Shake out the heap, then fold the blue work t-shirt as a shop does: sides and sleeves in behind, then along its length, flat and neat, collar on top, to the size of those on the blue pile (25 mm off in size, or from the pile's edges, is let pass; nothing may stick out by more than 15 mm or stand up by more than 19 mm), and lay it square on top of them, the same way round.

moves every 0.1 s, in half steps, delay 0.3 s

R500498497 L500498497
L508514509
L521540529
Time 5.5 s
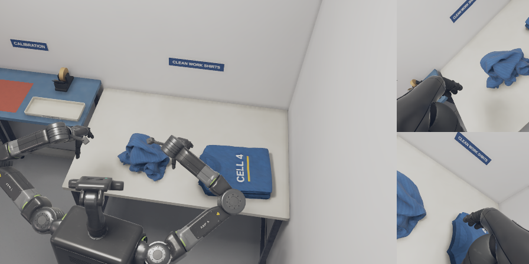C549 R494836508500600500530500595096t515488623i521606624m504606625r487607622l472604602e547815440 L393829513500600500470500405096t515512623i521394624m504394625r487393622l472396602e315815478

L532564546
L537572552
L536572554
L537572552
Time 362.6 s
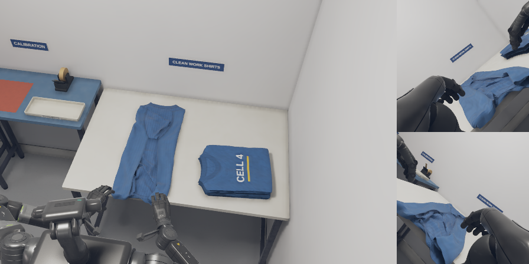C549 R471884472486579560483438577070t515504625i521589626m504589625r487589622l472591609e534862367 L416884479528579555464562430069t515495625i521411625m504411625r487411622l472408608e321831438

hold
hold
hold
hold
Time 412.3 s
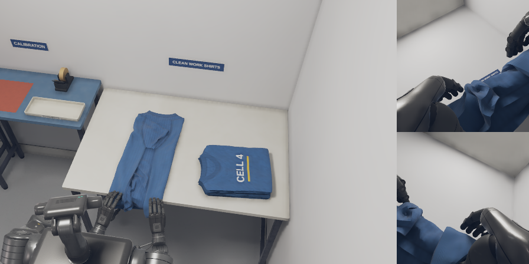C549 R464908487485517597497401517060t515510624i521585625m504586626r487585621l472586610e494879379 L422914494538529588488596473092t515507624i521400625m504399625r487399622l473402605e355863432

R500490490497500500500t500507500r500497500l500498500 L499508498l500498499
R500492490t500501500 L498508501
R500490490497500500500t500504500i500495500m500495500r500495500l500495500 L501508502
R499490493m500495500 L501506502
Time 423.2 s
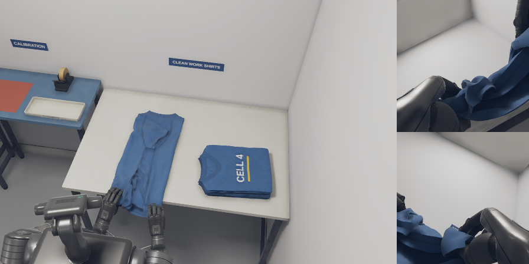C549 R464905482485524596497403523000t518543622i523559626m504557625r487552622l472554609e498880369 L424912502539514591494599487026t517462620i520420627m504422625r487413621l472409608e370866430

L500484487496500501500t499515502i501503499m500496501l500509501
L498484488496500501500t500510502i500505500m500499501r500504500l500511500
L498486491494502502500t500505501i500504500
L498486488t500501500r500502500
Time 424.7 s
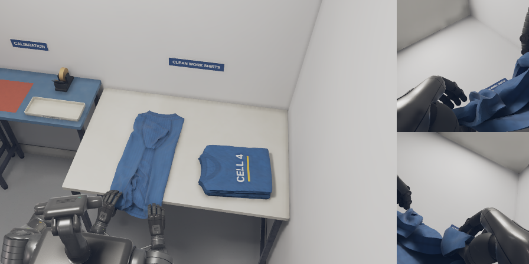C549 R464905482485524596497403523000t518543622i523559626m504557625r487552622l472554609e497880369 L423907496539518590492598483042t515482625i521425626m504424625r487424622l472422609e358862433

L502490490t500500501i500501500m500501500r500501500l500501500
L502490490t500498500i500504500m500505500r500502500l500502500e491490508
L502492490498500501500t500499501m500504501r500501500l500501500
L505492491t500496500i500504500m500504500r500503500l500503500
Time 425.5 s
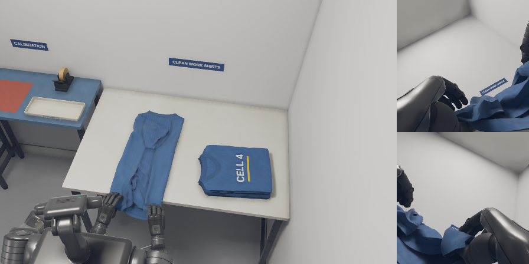C549 R464905482485524596497403523000t518543622i523559626m504557625r487552622l472554609e497880369 L424904493539520590492598481027t515474624i521433625m504432625r487432622l472430609e355860435

L500500497497500500500t499502501i500500501r500501500l500502500
L500502497t499498500i500504500m500505500r500504500l500504500
Lt500498501i500505500m500505500r500503500l500503500
L500502497498500501500t500496500i500505500m500505500r500504500l500504500
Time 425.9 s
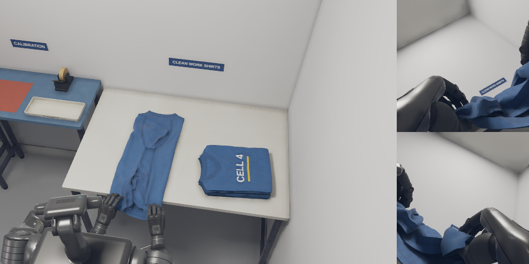C549 R464905482485524596497403523000t518543622i523559626m504557625r487552622l472554609e497880369 L425904492538521590492598481017t516468624i521437625m504435625r487437622l472435609e354860435

Lt500496500i500504500m500505500
L500500497t501490497i500505498m500503499r500505500l500505500
L500500497498500501500t502479492i499511496m500506498r500505500l500505500
L500502497t503472486i499515493m500508496r500505500
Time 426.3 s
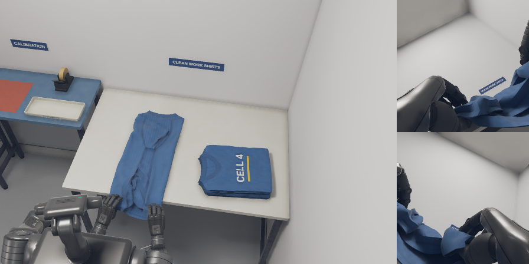C549 R464905482485524596497403523000t518543622i523559626m504557625r487552622l472554609e497880369 L425905491538522590492598479011t515466624i521440625m504440625r487441622l472439609e354860434

Lt503475488i499514494
hold
Li499515494l500501500
Lt504476488i499516494
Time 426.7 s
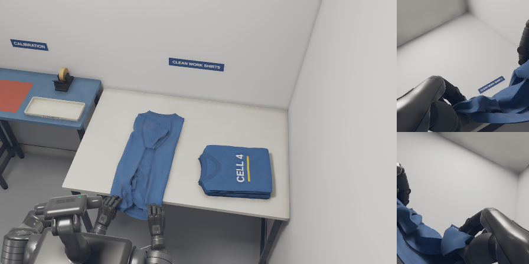C549 R464905482485524596497403523000t518543622i523559626m504557625r487552622l472554609e497880369 L425905491538523589491597478000t515459623i521444625m504444624r487446622l472444609e353860434

hold
Lt504475488r500501500l500501500
Li501517493m501506498
hold
Lr500501500l500501500
hold
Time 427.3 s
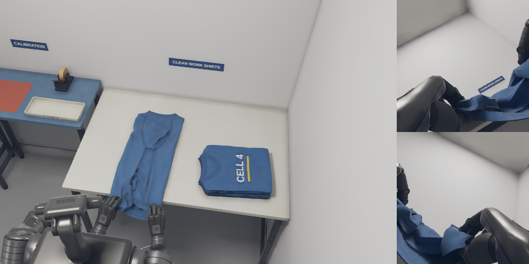C549 R464905482485524596497403523000t518543622i523559626m504557625r487552622l472554609e497880369 L425905491538524589491597478000t514458623i519443625m504446624r487448622l472446609e353860434

R500498500t501522489i497483493 Lm500507497
R500496500497500500500t499512496i498488496m501494498r500502500l500502500 Lt503475487
R499492498t498497501i499497499m500500499r500506500l500506500
R499490498496500498500t497491502i500501500m500503500r500507500l501506500
R499492498496500498500t497488502i499503500m500505500r500508500l500507500
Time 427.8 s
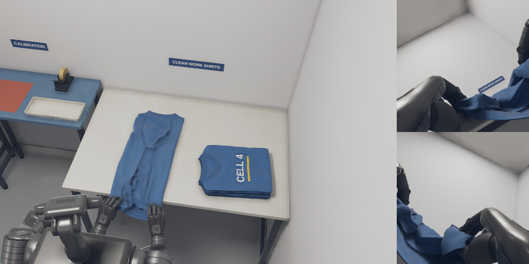C549 R464905482485524596497403524000t518543622i521559626m504557625r487552622l472554609e497880369 L425905491538524589491597478000t516458623i523444625m504446624r487449622l472448609e353860434

R500492500494500499500t498489501i499505499m500505500l500506500
R500492500494500499500t499494500i500504499m500504500r500504500l500505500
R500490500t500497500i500504500m500504500r500504500l500505500
R500492500496500498500t500497500i500504501m500504500r500505500l500505500
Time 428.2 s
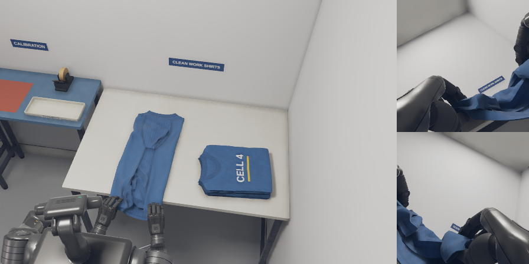C549 R463904482485527595496404526012t515533624i521560626m504560625r487560622l472561609e498880367 L425905491538524589491597478000t516458623i523444625m504446624r487449622l472448609e353860434

R498492501t500497500i500504500m500504500r500505500l500505500
R498494494494500499500t500496500i500504500m500504500r500505500l500505500
R497496484492500499500t500496500i500505500m500504500r500504500l500504500
R499498473489500499500t500496500m500504500r500503500l500504500
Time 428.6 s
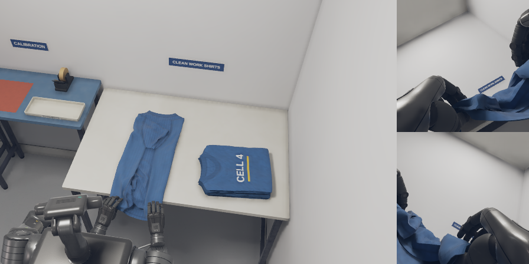C549 R463902482486530594495404529022t515528624i521565625m504566625r487566622l472568609e498879365 L425905491538524589491597478000t516458623i523444625m504446624r487449622l472448609e353860434

R499498470490500498500t500495500i500505500m500505500r500504500l500504500
R498498468490500498500r500504500l500504500
R498498468492498499500t500494500i500505500m500505500r500506500l500505500
R498498468489500499500r500504500 L500498500
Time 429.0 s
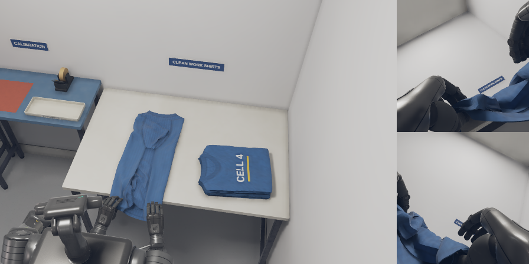C549 R463902479486535593495406535032t515524624i521570625m504571625r487571622l472573609e499879361 L425905491538524589491597478000t516458623i523444625m504446624r487449622l472448609e353860434

R498500468489500499500t501494500i500506500m500505500r500505500l500505500
R497502474492500499500t501497500i500503500
R498508488t500494500i500506500m500506500r500506500l500505500
R501512502t500497500i500503500m500503500r500503500
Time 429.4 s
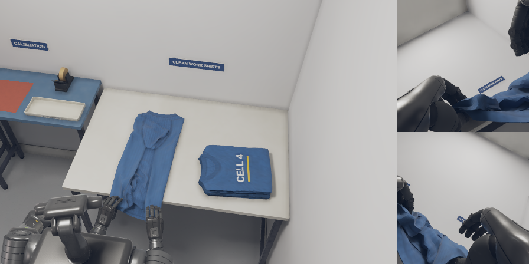C549 R463902473486541590493409541043t514518624i521576625m504576625r487577622l472578609e499878354 L425905491538524589491597478000t516458623i523444625m504446624r487449622l472448609e353860434

R501516507503500500500t500493500i500507500m500507500r500507500l500507500
R499516506t500497500i500503500m500503500r500503500l500503500
R499514506503500500500t500493500i500507500m500507500r500507500l501503500
R499514506503500500500t500497500i500503500m500503500r500503500l500502500
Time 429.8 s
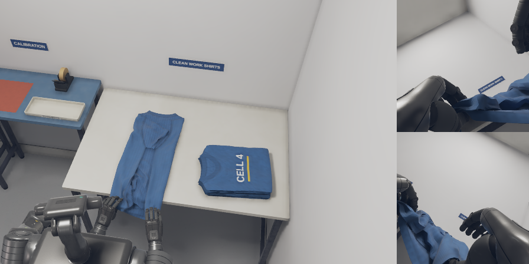C549 R462904470486544589493410543054t515512624i521581625m504581625r487582622l472584609e499877350 L425905491538524589491597478000t516458623i523444625m504446624r487449622l472448609e353860434

R502514506t500492500i500507500m500507500r500507500l500507498
R501516504503500500500t500497500i500503500m500503500r500503499l500503499
R501516504503500500500t500492500i500507500m500507500r500507499l500507497
R499516506t500496500i500503500m500503500r501503500l500504499
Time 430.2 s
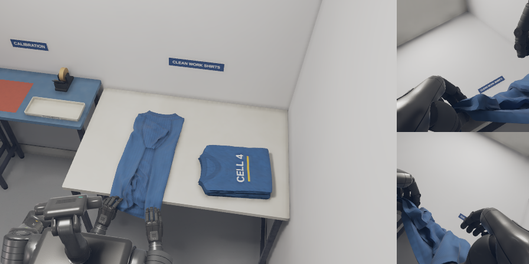C549 R462907471486542590493409541066t515507624i521588625m504588625r487588622l473589609e499878353 L425905491538524589491597478000t516458623i523444625m504446624r487449622l472448609e353860434

R501514507503500500500t500492500i500508500m500508500r501508500l500507497
R501514507t500497500i500504500m500504500r500504500l499504498
R501514504503500500500t500493499i500506500m500508500r500508500l499506497
R501514504t500496500m500504500r500504500l500503498
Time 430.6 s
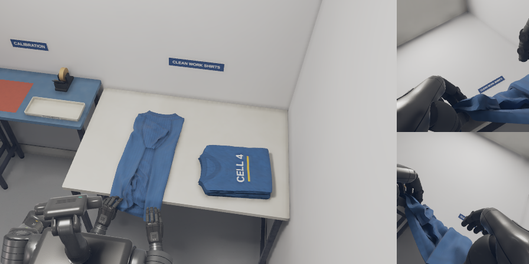C549 R462910472486540590493408540080t515499624i521594626m504594625r487595621l473594607e499879356 L425905491538524589491597478000t516458623i523444625m504446624r487449622l472448609e353860434

R501516504503500500500t500493499i500506499m500507500r500506500l500506497
R499512506r500504500l500503498
Ri500503499l500502499
Rl500501500
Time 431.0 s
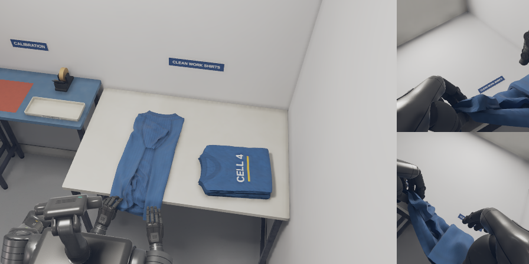C549 R463913473486538591494408538096t515491624i521602625m504602625r488603622l472601604e498879359 L425905491538524589491597478000t516458623i523444625m504446624r487449622l472448609e353860434

hold
hold
hold
R503510500514500504500
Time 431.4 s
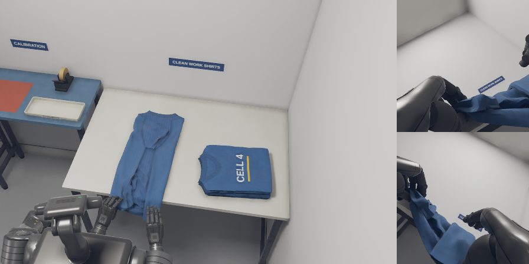C549 R462914474486538592494407537096t515488623i521605624m504606625r488606622l472604602e498879361 L425905491538524589491597478000t516458623i523444625m504446624r487449622l472448609e353860434

R504520499528500506500
R503528497536500507500 L500500500
R502524499533500506500
R502514512522500505500
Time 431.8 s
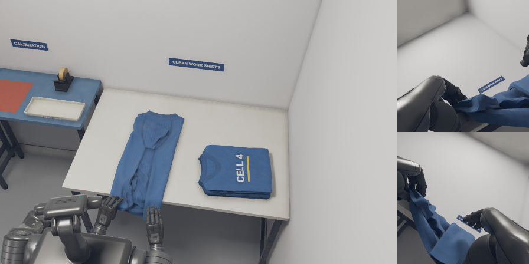C549 R463915474485533593495406532096t515488623i521606624m504606625r488606622l472603603e497879361 L425905491538524589491597478000t516458623i523444625m504446624r487449622l472448609e353860434

R502504524
R502498532
R504498533
R504498533497500500500
